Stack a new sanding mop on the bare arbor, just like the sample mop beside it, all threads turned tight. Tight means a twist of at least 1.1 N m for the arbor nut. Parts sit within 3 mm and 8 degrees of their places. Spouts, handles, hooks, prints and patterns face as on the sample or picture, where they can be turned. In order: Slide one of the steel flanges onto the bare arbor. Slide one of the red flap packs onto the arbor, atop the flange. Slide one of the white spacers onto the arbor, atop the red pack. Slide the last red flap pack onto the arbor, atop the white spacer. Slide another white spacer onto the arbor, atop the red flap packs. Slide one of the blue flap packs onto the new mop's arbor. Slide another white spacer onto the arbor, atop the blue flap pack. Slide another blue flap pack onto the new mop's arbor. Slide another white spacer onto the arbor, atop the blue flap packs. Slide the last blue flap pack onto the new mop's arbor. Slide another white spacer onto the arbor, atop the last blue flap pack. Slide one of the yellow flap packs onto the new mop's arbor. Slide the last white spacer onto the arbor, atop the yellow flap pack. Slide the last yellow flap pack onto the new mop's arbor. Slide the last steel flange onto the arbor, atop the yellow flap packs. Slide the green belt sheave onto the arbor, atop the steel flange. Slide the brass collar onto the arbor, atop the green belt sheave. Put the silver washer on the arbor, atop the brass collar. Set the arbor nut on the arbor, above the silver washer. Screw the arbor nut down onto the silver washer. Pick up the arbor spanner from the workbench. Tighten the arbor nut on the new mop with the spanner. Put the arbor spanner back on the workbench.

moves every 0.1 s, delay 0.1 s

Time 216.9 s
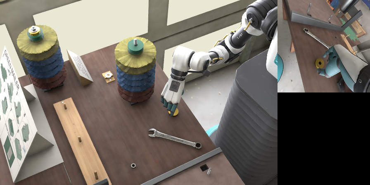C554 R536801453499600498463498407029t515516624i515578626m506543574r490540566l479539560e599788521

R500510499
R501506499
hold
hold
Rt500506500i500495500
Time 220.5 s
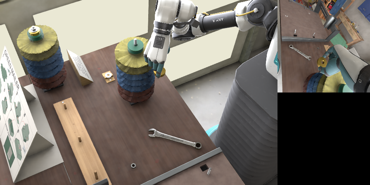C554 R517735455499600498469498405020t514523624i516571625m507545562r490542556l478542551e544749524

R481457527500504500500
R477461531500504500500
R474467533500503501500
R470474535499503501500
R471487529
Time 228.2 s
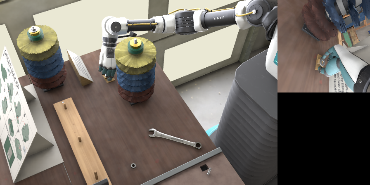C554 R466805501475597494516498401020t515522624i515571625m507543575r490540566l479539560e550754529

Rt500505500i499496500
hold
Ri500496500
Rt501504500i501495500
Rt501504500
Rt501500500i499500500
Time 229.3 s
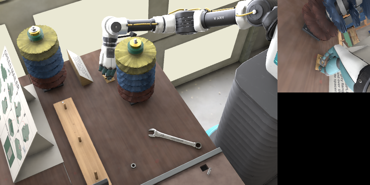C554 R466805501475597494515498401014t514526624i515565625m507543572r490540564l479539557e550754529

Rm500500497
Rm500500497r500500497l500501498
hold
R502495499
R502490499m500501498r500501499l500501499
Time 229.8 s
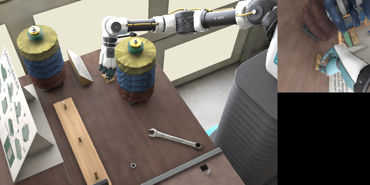C554 R466805501475597494516498401013t514526624i515565625m507543568r490540560l479540554e550754529

R500480500500501500500
R498470500500503500500t501505499i501496499m499500500
R496459498500505501500r500501500l500500501
R495450494500506501500
R495445491500506500500i500496499m500500501r500500501
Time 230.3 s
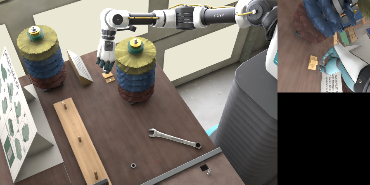C554 R464789500474596496509498400014t515526624i516566625m506544567r490542560l478540554e549749533

R496443489500506500500
R498443487500505500500
R500442487500505500500
R504443487499504500500
R507444486500503500500
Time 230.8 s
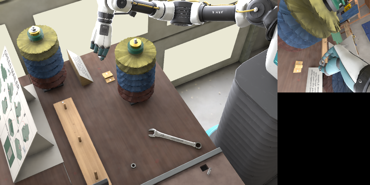C554 R462760494474597498500498400014t515526624i515566625m506544568r490541560l478540555e544742531

R512446486
R517447485
R524450486500499500500
R530453486499498500500
R536456485499496500500
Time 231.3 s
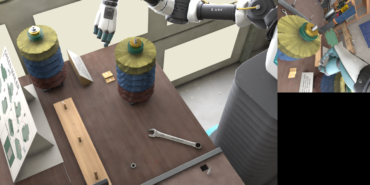C554 R472734487474596498500498400014t515526624i515566625m506544568r490541560l478540555e541736530

R540460485500495500500
R543465484500494500500
R546471483500493499500
R541484486500493499500t500505499i501495499
R531501490500493499500i501494499
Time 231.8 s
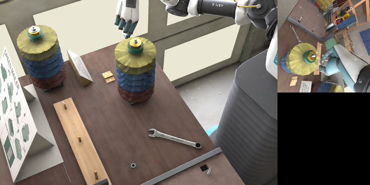C554 R493718479474596496511499401014t515526624i515566625m506544568r490541560l478540555e542730536

R518510494499494499500t500506499m500500499r500501499l501500499
R508507497
Rt500505499i500495499
Rt500504499
Rm500500501l500500501
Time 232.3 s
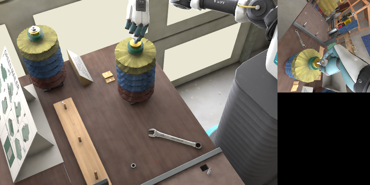C554 R497722478475597494516498401013t514526624i515566626m506544567r490542560l479540554e546729542

R501498499r500499501
R500500498
R500503498
R500505498
R501506499
R502506499
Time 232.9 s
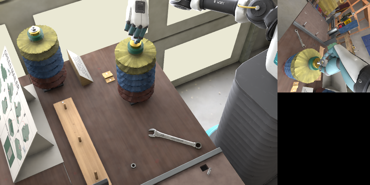C554 R497724477475597494516498401014t514526624i515566626m506544568r490541560l479540555e546729542

R502506499t500504499i500497499
Rt500501500i500499500
Rt500499500i500501500
Rt500497500i500503500
Rt500495500i500505500
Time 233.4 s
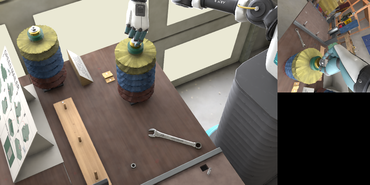C554 R497726477475597494516498401015t514525624i515566626m506544568r490541561l479540555e548729544

hold
Rt501499500i500504500m500500502r500500502l500500502
Rm500499503
Ri500501500m500500505
Rm500500504r500500502l500500502
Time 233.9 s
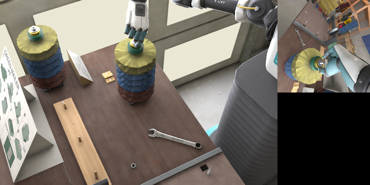C554 R497726477475597494516498401021t515522624i515572626m506543570r490541562l478540556e547729544

Ri500499500
Rm500500502r500500502
Rr499500502l500499501
hold
Rt500499500i500502500
Rt500492501i499510501
Rt500480502i499522501
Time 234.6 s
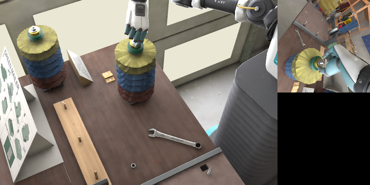C554 R497726477475597494516498401021t515522624i515573626m506543574r490541565l478539559e547729544

Rt500471500i500527499
Rt501473498i501523497r500499501l501500501
Ri501513497
Rt500493498
hold
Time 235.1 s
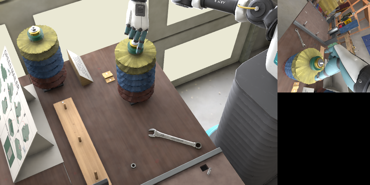C554 R497726477475597494516498401070t515489623i515604624m506543574r490540566l479539560e547729544

hold
R501486500
R502474498500501501500t500505501i500495501
R505470487499503502500t500511501i500489501
R508476475498505502500t500514501i500488501
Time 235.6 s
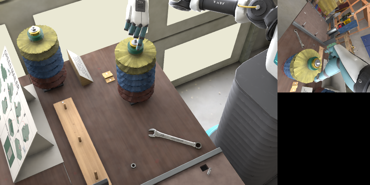C554 R497718475474596494514497401064t515493624i515600625m506543574r490540566l479539560e543730537

R511492462497505502500t500512498i500487494
R512509454497504502500t500511492i500487487
R511523452497503502500t501513484i501487483
R509530454496503501500t500511485i501489488
R507535458496503501500t501511489i501490494
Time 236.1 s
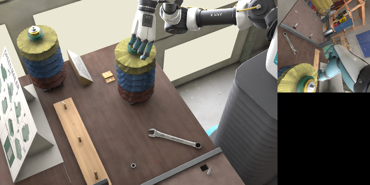C554 R502724453471595490507492401032t516514611i516578609m506543574r490540566l479539560e539746515

R506538460496503501500t501511496i501490499
R503540463496502500500t501507498i501495500
R500541464497502500500i500496500
R497542465499503499500
R495542465501503499500
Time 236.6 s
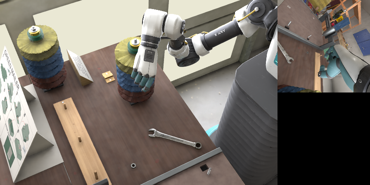C554 R502746434471595486502486401017t517523606i517568608m506543574r490540566l479539560e551767490

R493543465503503498500t500502500
R493542465504503498500t499499500i500498499r500500499
R493542464505504498500t500501500i501497499m500500497r500500497l500500498
R493541464505505499500i500499500m500501500r501500500l500499500
R492541464504505499500t500503499i500498499m500500499r500501499l500500499
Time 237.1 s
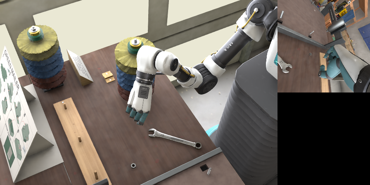C554 R498769416475597494495493400015t517524606i518566607m506543573r490540565l479539559e565773465

R492542465503506499500t500502500i499502501m500500502r500500501l500500501
R492542466503506500500
R493542467503507500500r500500501
R494543469502508501500i500501500
R496544473502509501500
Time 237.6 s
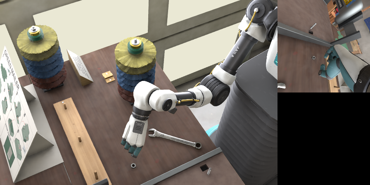C554 R494792398476597502484499401014t517526606i517568608m506543574r490540566l478539559e573771453

R498540482502509502500
R499531490501507503500
R499517497500504502500
R500505499
hold
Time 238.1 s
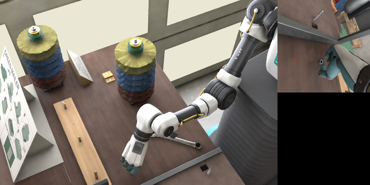C554 R493806393475597507475500403014t517526606i517568608m506543574r490540566l478539559e577772450

hold
R502502501500501501500
R502507501
R502510501500501500500
R501508501
R501505500
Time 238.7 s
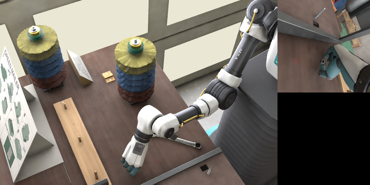C554 R494809393475597507474500404014t517526606i517568608m506543574r490540566l478539559e578773451

hold
R501499500
Rt501505500i501496500
hold
Ri500496500
Ri500496501
